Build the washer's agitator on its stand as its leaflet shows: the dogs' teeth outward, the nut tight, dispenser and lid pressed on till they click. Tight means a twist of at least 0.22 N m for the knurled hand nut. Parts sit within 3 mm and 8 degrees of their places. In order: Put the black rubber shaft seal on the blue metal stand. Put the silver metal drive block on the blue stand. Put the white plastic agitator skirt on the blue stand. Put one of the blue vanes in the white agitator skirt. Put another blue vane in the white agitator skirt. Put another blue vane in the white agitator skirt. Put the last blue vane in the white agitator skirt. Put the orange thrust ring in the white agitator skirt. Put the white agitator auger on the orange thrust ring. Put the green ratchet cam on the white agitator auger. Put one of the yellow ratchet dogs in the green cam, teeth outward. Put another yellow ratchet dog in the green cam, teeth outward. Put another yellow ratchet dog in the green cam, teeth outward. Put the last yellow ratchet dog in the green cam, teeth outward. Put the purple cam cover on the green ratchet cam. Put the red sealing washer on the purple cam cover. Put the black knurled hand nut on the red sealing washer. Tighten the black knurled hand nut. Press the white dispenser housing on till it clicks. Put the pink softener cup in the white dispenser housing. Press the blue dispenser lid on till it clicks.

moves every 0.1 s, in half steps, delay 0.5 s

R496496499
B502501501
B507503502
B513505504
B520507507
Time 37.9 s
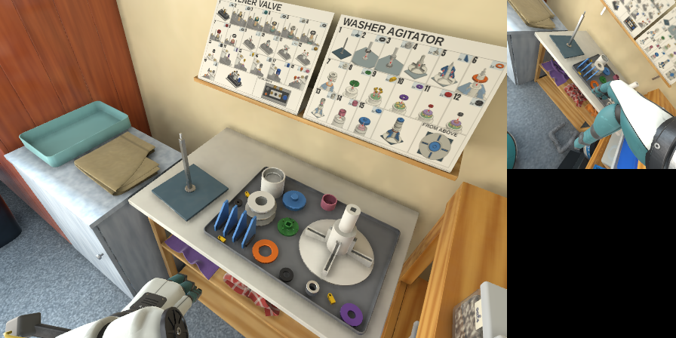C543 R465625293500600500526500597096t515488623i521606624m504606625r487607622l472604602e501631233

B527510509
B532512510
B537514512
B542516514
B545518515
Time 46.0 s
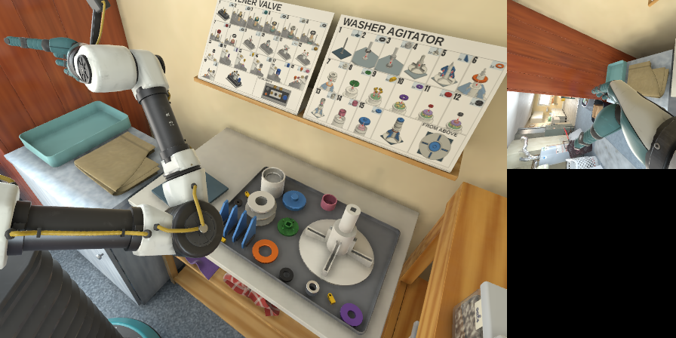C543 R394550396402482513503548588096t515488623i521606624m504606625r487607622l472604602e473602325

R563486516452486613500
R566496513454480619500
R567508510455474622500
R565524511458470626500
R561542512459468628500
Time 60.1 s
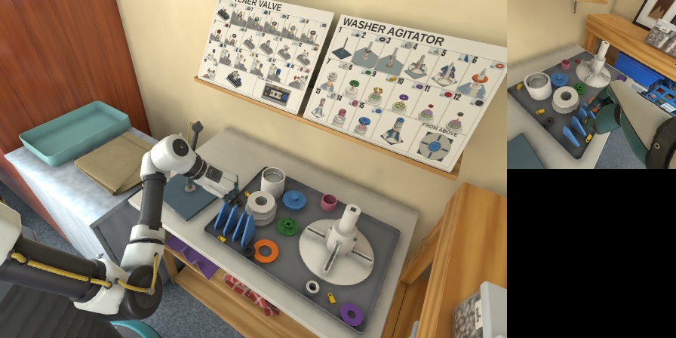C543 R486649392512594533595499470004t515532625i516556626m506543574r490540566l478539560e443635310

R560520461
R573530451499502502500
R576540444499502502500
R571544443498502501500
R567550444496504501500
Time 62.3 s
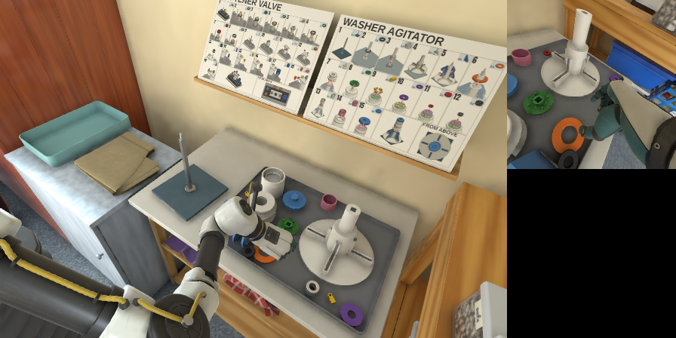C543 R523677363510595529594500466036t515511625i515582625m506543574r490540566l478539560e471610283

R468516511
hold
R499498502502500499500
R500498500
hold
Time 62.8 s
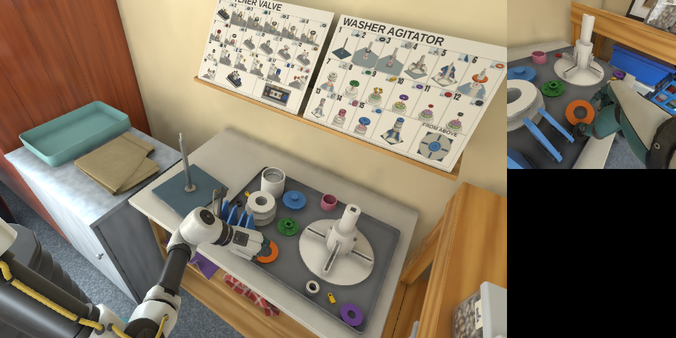C543 R506683368525590536594486469030t515516625i515577625m506543574r490540566l479539560e450629282

R498500501
R496516501499500498500
R496532501
R496532501
R498524501
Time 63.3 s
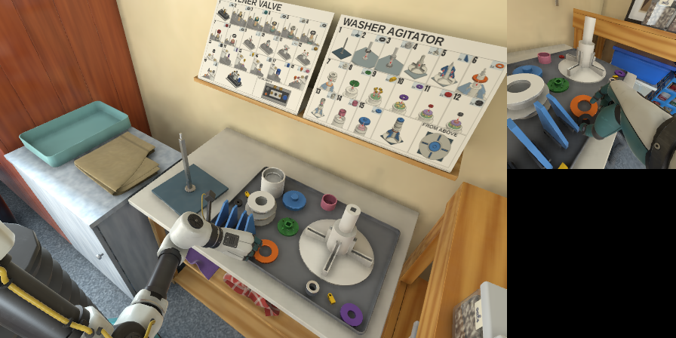C543 R502685370528588539594483469031t515515625i515578625m506543575r490540566l479539560e445633282

R499520502
R498518501
R498514501
R498508501
hold
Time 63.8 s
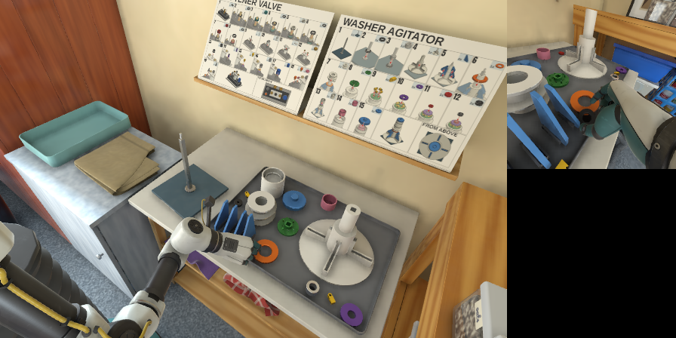C543 R502691370529588538594483470031t515515625i515578625m506543575r490540566l479539560e442635284

R498502501498500501500
Rt499499500
hold
Rt498498500
hold
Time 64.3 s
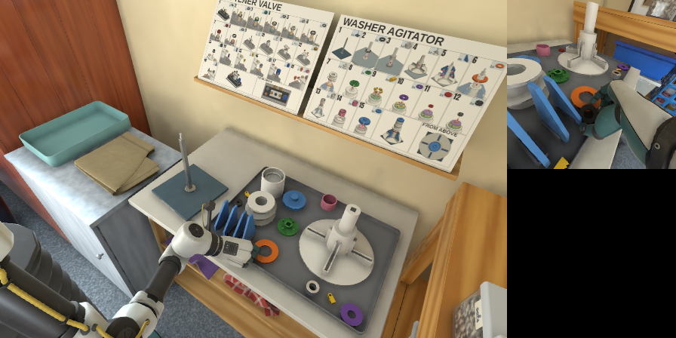C543 R502695370529588539594483470030t516516625i515578625m506543575r490540566l479539560e440636286

Rt498504500i500495500
Rt499504500
R500502500t499505500i500495500
R500500500t499505500i500495500
R500496500i500495500
R500490500t499501500i500498500m500500499
R498482501t499504499i500495499m500500497r500500498l500500498
R498476501t500504499i500497499r500500497
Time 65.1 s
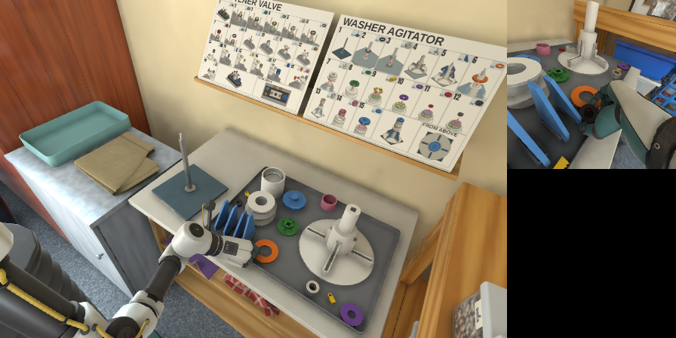C543 R502695370528588538594483470027t516518625i515575625m506543575r490540566l479539560e440636286

R498472501t500505499i500495499m500500497r500500497l500500497
R499466502m500500497r500500497
R499460502t500503501i500497501m500500503r500500502l500500502
R498472501i500498501
R498488501t500503501i500497501
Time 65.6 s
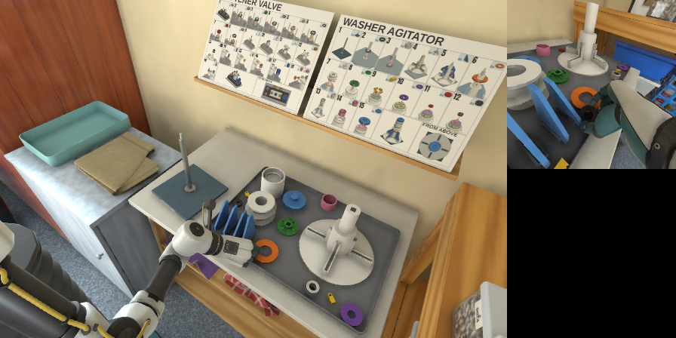C543 R502694370528588538594483470022t515521625i515571625m506543574r490540566l479539559e440636285

Rt499505500i500494500
Rt499506500i500494500
Rt500506500i501493500
Rt500505500i501494500
Rt500506500i501494500
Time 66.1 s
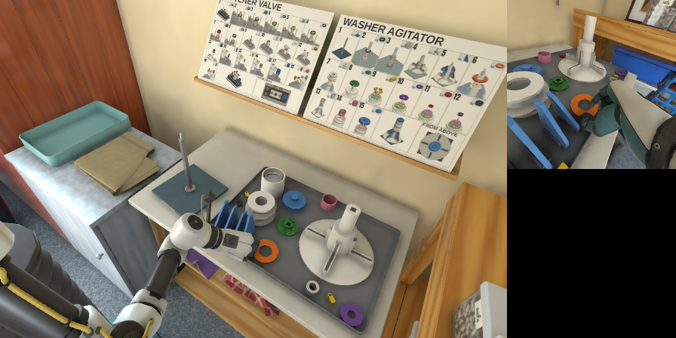C543 R502686370529588538594483470014t515526625i515567626m506543573r490540565l479539559e444633283

Rt500506500i501494500
Rt500506499i501494499
Rt500489499i499512499
Rt500475500i498528500
Rt500474500i498529500
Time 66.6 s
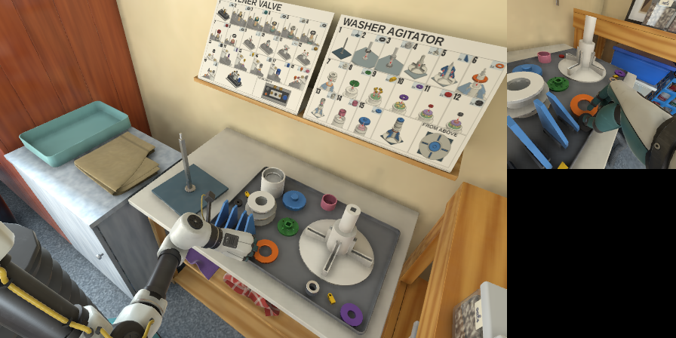C543 R502686370529588538594483470003t515533625i516558626m506543575r490540566l479539559e444633283

hold
hold
hold
hold
hold
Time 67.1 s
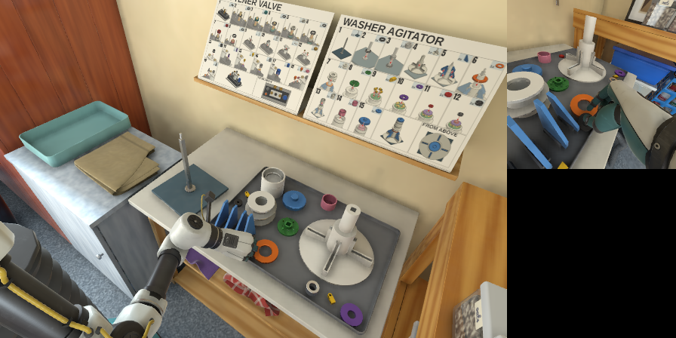C543 R502686370529588538594483470010t515529624i516564626m506544575r490540566l479539559e444634283

R501502502494496502500
R505510505487486504500
R505512505487484504500
R503504503492492502500
R501498502
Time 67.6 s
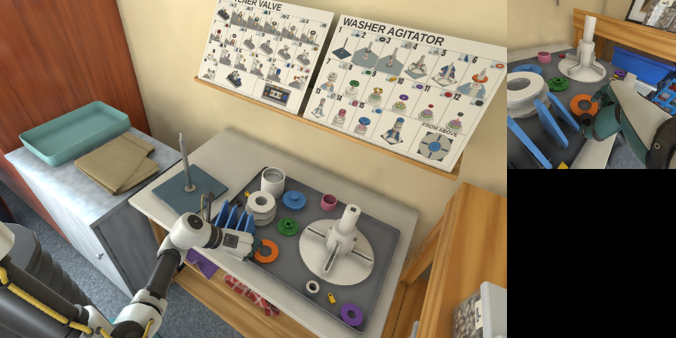C543 R502686370529588538594483470037t515512624i515582626m506544575r490540566l479539559e444634283

hold
hold
R498512501
R496526501
R496526501
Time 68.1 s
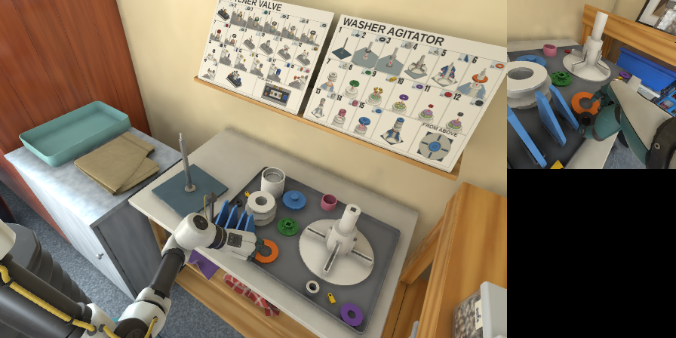C543 R503688370523592533596483479037t515512624i515582626m506544575r490540566l479539559e445633284

R498520501
R500510500
R501504498
R507500496
R513498494
R515496494
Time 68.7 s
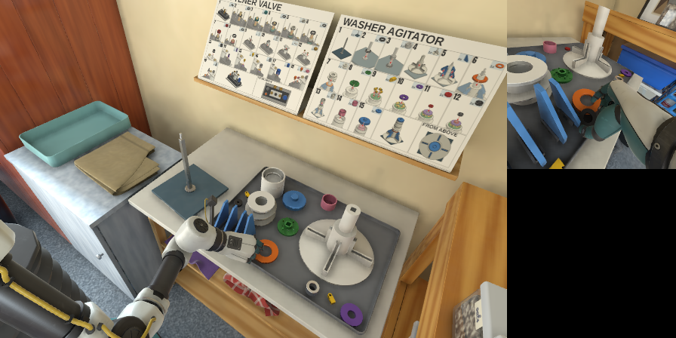C543 R503693370523592533596483479037t515512624i515582626m506544575r490540566l479539559e443634285

R517496493
R515498494
R513498496
hold
hold
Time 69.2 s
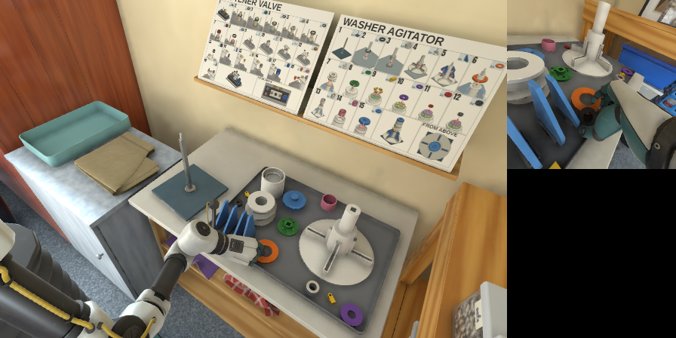C543 R505695369523591533596483479037t515511624i515582626m506544575r490540566l479539559e444634285

R494494502
R492494500
R492494500
R496496501
hold
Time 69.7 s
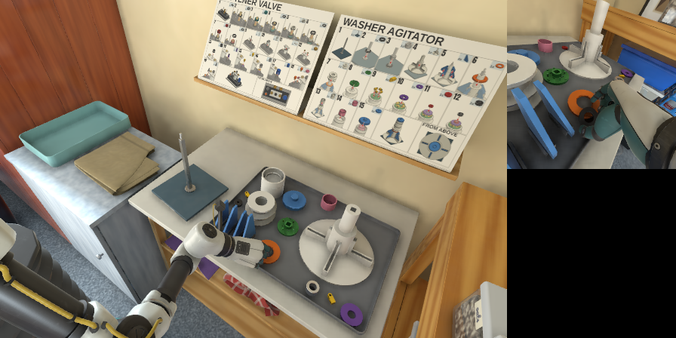C543 R508695368523591533596483479037t515511624i515582626m506544575r490540566l479539559e446633285

hold
R499484502
R502474501
R513474496
R526480491
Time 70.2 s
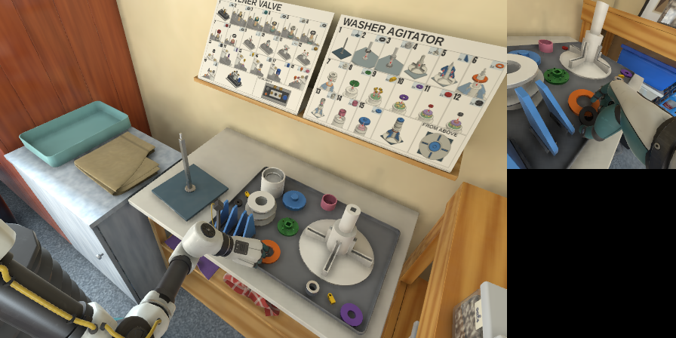C543 R508694368524591533596483479037t515511624i515582626m506544575r490540566l479539559e446633284

R530490490
R526498491
R515506496
R504510499
R498510501
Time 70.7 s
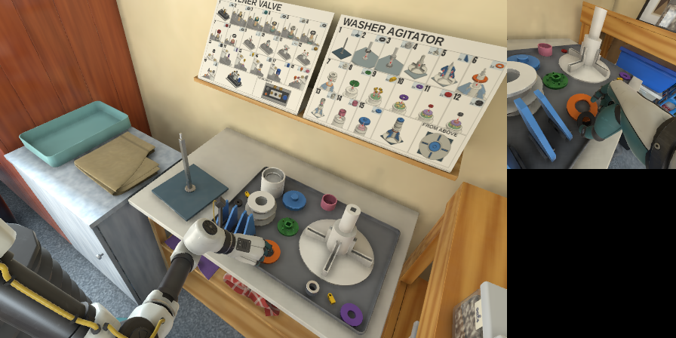C543 R510690367524591533596483479037t515511624i515582626m506544575r490540566l479539559e449631283

R499506502
R504502505
R507498509
R509498510
R510496512
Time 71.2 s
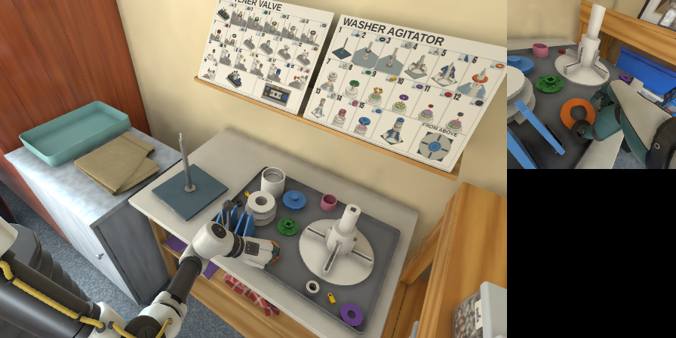C543 R515692366523592533596483479037t515511624i515582626m506544575r490540566l479539559e452628283

R509496510
R508496508
hold
R501496504
R498492501
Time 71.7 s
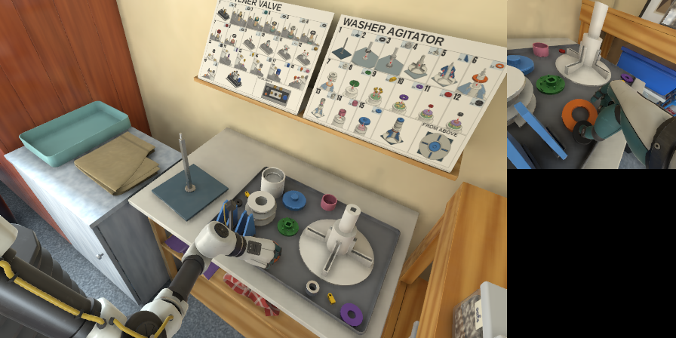C543 R516693367523591533596483479037t515511624i515582626m506544575r490540566l479539559e451629285

R495486497
R495480497
R493478498500498500500
R488484501500488506500
R480492503499478513500
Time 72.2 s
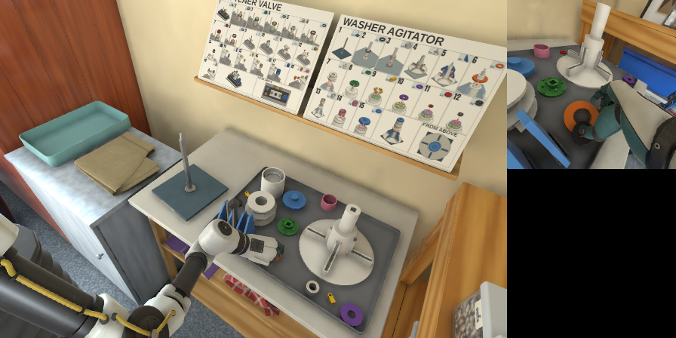C543 R518693369523591533596483479037t515511624i515582626m506544575r490540566l479539559e452629287

R479496506500474515500
R477498506500472516500
R477498506500472516500
R477496506500474515500
R487496504500484508500
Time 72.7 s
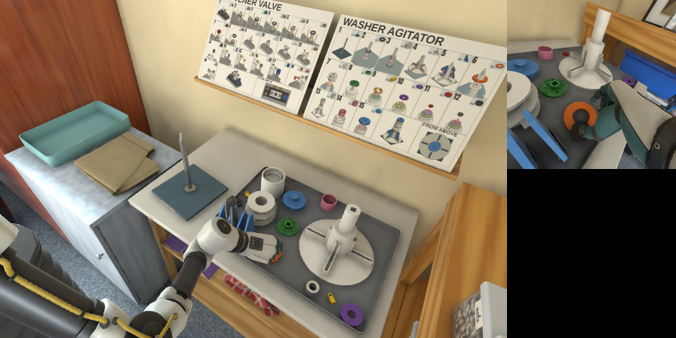C543 R516689368519592534598486484037t515511624i515582626m506544575r490540566l479539559e455627284

R494496502501492504500
hold
hold
R498514501
R498528501498502501500
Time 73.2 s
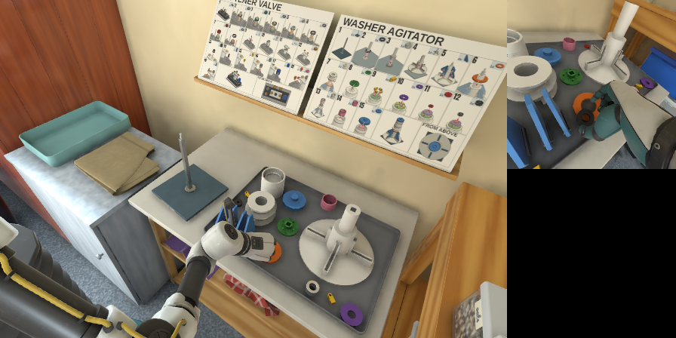C543 R510689370498593536600499508037t515511624i515582626m506544575r490540566l479539559e461619278

R496528501
R499516502
R498508501
R498504501
hold
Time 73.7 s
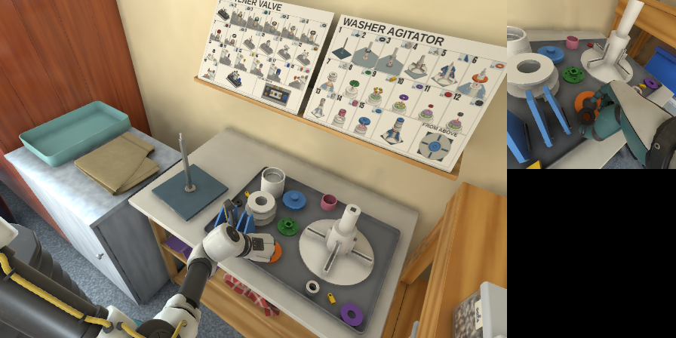C543 R510691370496593536600500510037t515511624i515582626m506544575r490540566l479539559e462618277

hold
hold
Rt500506500i500496500
hold
Ri500495500
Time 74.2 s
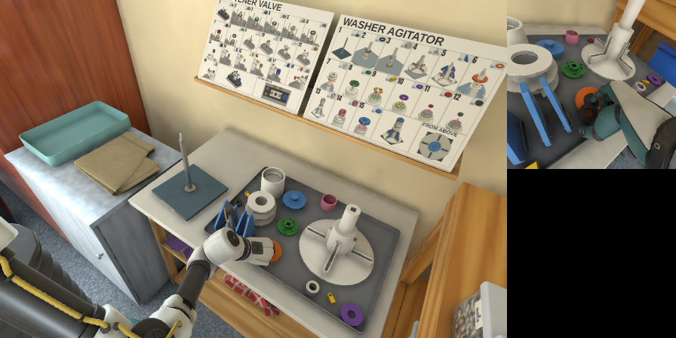C543 R509696370496593536600501509037t515511624i515582626m506544575r490540566l479539559e458623279

Rt500504500i500495500
Rt500503500i500494500
Rt500503500i500494500
Rt500504500i500494500
Rt500499500i500498500
Rt500504499i501495499m500500499
Rt500507499i501492498m500500497r500500497l500500497
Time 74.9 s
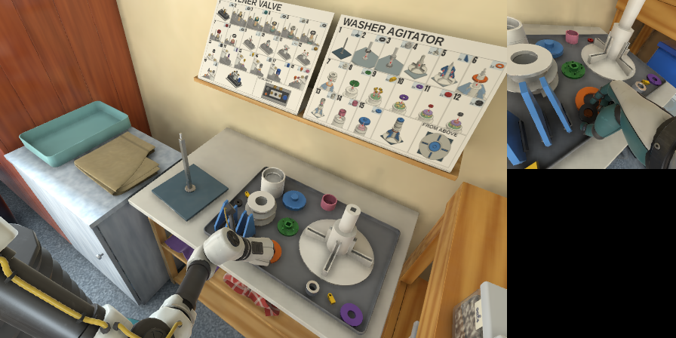C543 R509696370496593536600501509027t515518624i515576626m506544575r490540566l479539559e458623279

Rl501500497
Rt500509499m500500497r500500497
R498494501t501509499m500500497r500500497l501501498
R498490501m500500497r500500497l500500498
R498482501t501508499m500500497l500500498
R498476501i501492499m500500497r500501497l500500498
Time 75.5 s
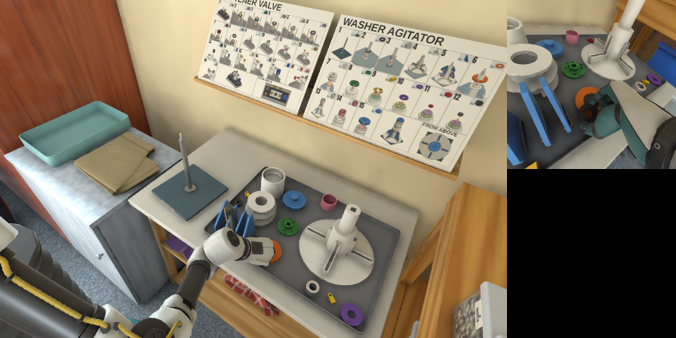C543 R510695370496593536600501509024t515519624i515572625m506543573r490540565l479539559e458623279

R499468502
R499460502m500500497l500501498
R498464501
Rm500501498r499501499l500501499
hold
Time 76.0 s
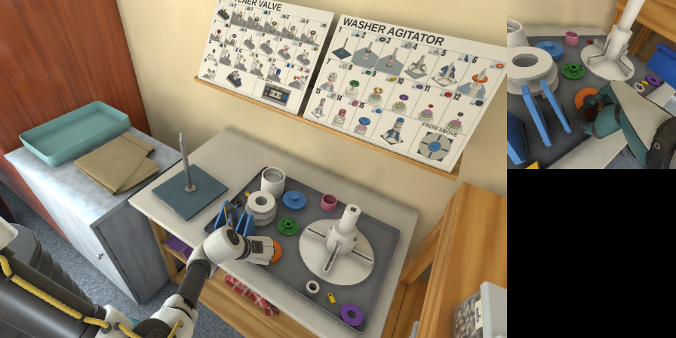C543 R509694370496593536600501509023t515520624i515572625m506544569r490540561l479540555e459622279

hold
R499496502
R493484504
R485462506500502500500
R475436513500506500500
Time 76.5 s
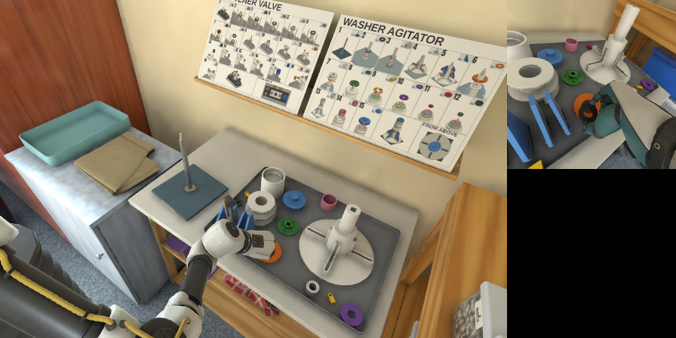C543 R510687370496593536600501509024t515520624i515572625m506544565r490541558l478541552e464615277

R462414521499508498500
R452406530499508498500
R447406540500508500500
R443412547498508501500
R438420555498508501500
R436428561500508500500
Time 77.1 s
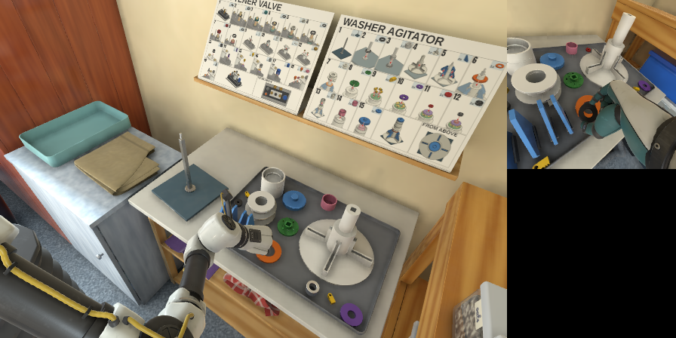C543 R508682371497593536600501508024t515520624i515572625m506545564r490541558l478541552e468610276

R434434568500508500500
R431442573500508500500
R428448576500508500500
R428454576499508498500
R426456577499508498500
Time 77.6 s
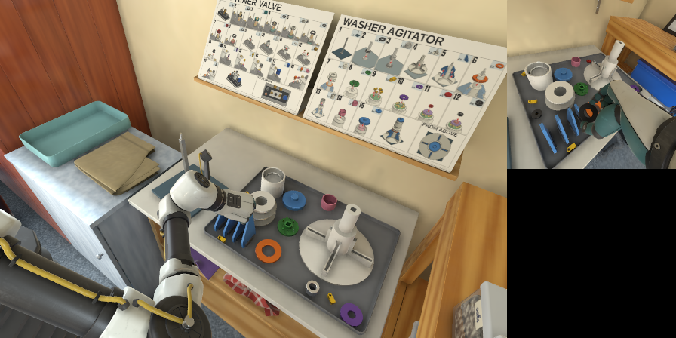C543 R493656381500593536600500499024t515520624i515572625m506545564r490541558l478541552e470611283

R425458575499508498500
R425458573502510499500
R426458570502508499500
R430458563500508500500
R440462552500506500500
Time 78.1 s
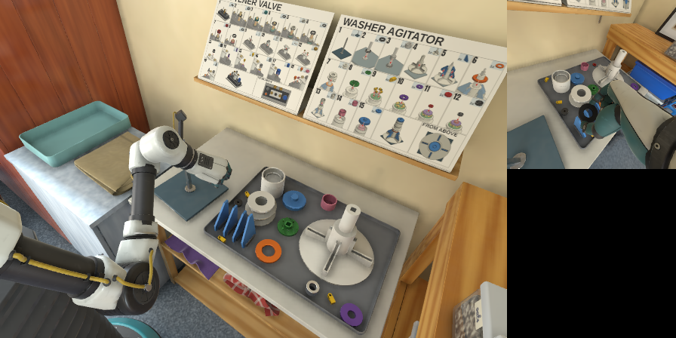C543 R475641401503593536600500492024t515520624i515572625m506545564r490541558l478541552e437637316

R454468536502504499500
R470478521502504499500
R487488506
R496494499
hold
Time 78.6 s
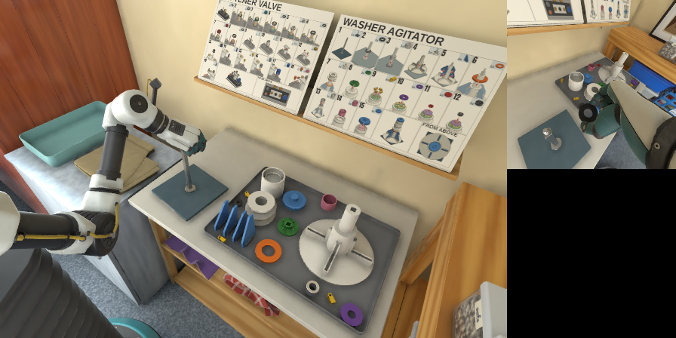C543 R456631420506593535599500484024t515520624i515572625m506545564r490541558l478541552e410632344

R498498499
R491496513
R477494537499500498500
R474496549
R478504539
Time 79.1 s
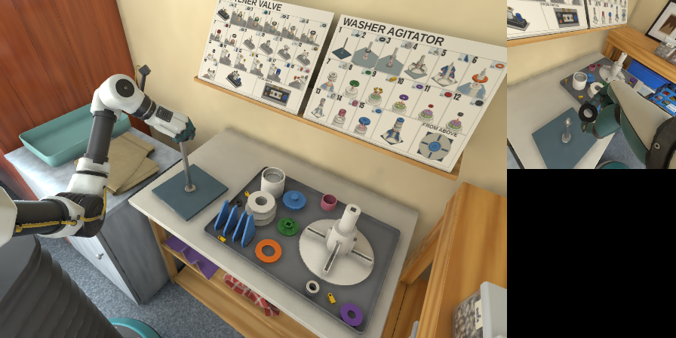C543 R450626426508593536598499481024t515520624i515572625m506545564r490541558l478541552e403628350

R487512522
R493516506
R498520499
R497524497
R498522499
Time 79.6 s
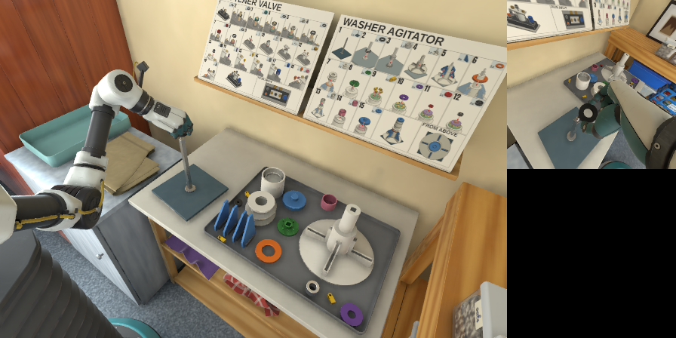C543 R447626432508593535598499481024t515520624i515572625m506545564r490541558l478541552e400624354

R498516499
R498512499
R497508497
R497506497
R498508499
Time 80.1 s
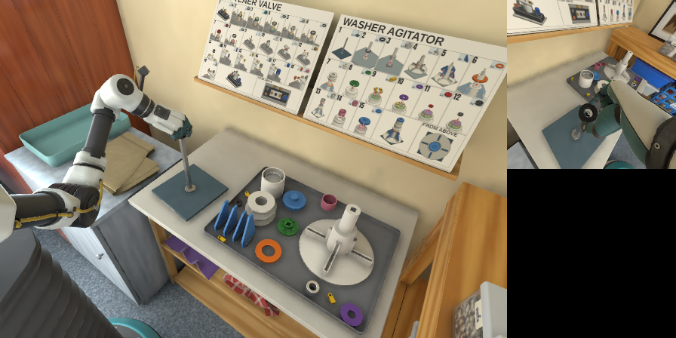C543 R445632435508593536598499481024t515520624i515572625m506545564r490541558l478541552e399625354

R498514499
R498520499
R498532499
R498548499
R497562497
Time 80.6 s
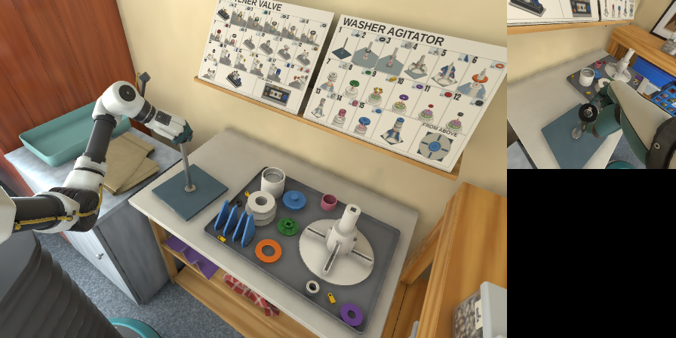C543 R445636435508593536598499481024t515520624i515572625m506545564r490541558l478541552e399626352

R497570497
R499578496
R498584499
R498588499
R498588499
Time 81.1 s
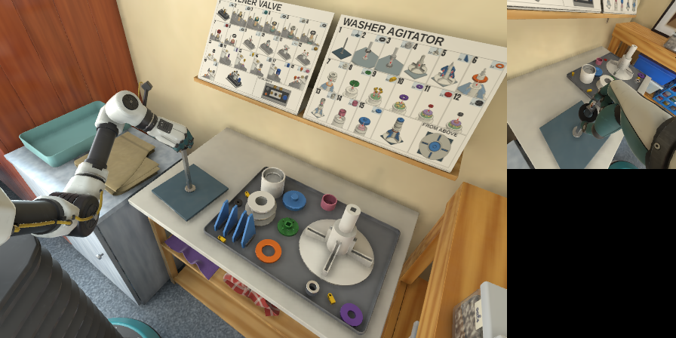C543 R445645436508593535598499481024t515520624i515572625m506545564r490541558l478541552e399628349

R497588497
R497582497
R497570497
R498556499
R498540499
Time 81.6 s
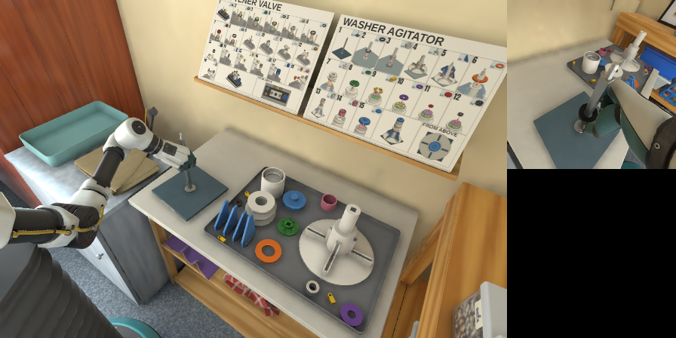C543 R445667435508593535598499481024t515520624i515572626m506545564r490541558l478541552e400631345

R497528497
R497518497
R498510499
R498504499
hold
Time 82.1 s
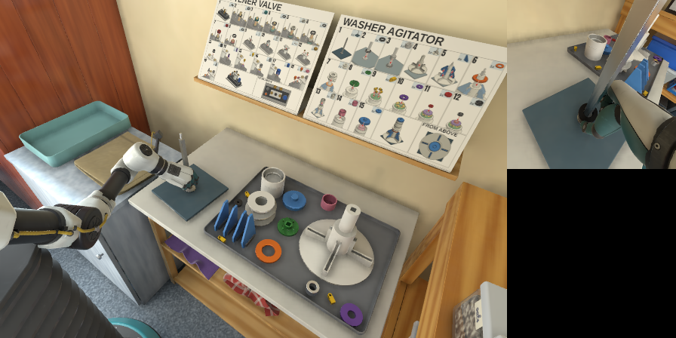C543 R445688435508593536598498481024t516520624i515572626m506545564r490541558l478541552e402631345

hold
hold
Rt500504499i500496499
Rt500499500i500499500
Rt500498500i500502500
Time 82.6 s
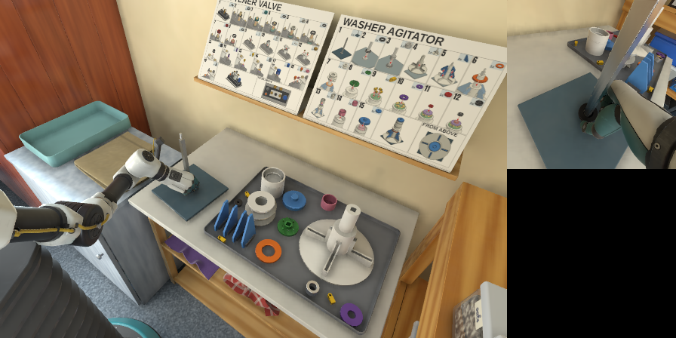C543 R445694435508593536598499481024t516520624i515572626m506545564r490541558l478541552e402631346

Rt500496500i500504500
Rt499492500i500508500m500499502r500500502l500500502
Rt499494500m500499505r500498503l500500503
Ri500504500m500500506r500499506l500499503
Rm500500506l500500503
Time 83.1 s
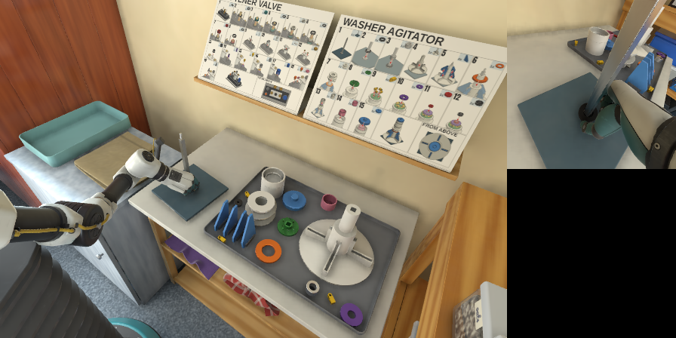C543 R445694435508593536598499481024t516520624i515573626m506545564r490541558l478541552e402631346

R499488496m500500505r500500504
R498474492l500500502
R496460485t500501500m500500502r500500502
R493450473
R490446465l501500501
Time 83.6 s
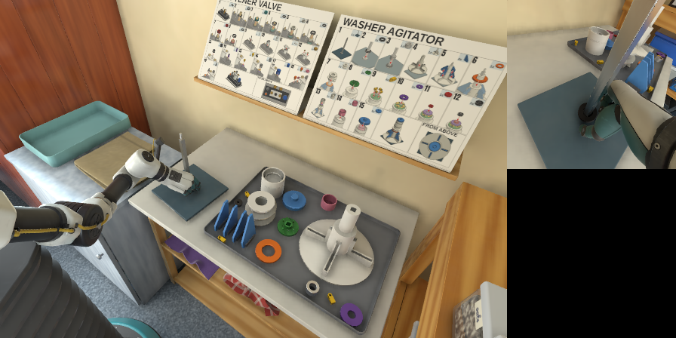C543 R445694435508593536598499481035t515512624i515581626m506544569r490540561l478541555e402631346

R488446464
R490458472
R496478487l500499501
hold
hold
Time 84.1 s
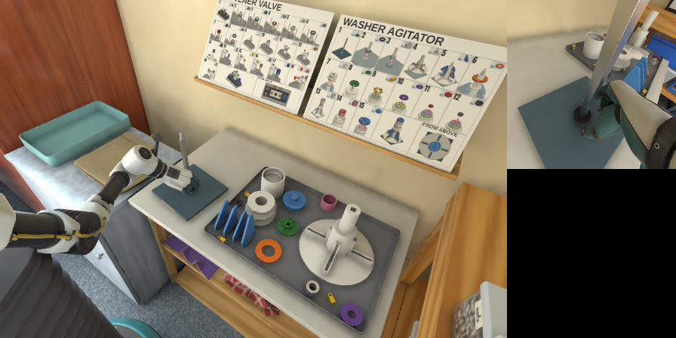C543 R445688433508593536598499481035t515512624i515581626m506544574r490540565l478540558e401634341

hold
R508496475500502500500t500499500
R519496449502506499500
R535498424502510499500
R546496410500512500500
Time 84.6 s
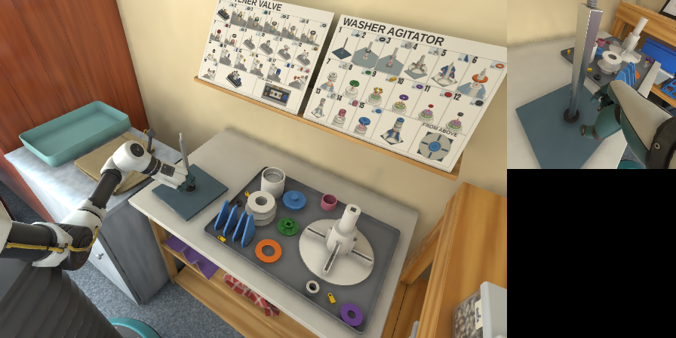C543 R443679427508593536598499481035t515513624i515581626m506544574r490540566l478540559e398636335

R555498406500514500500
R560498409500514500500
R563498414500514500500
R568498417500514500500
R572500422499514498500
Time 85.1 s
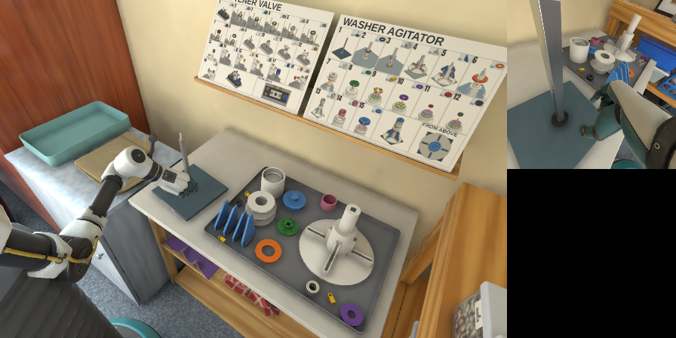C543 R447679417510593536597499477035t515512624i515581626m506544574r490540566l478539559e400640327

R576500423499514498500
R578500429500514500500
R583500433500514500500
R584502437500514500500
R589504438500514500500
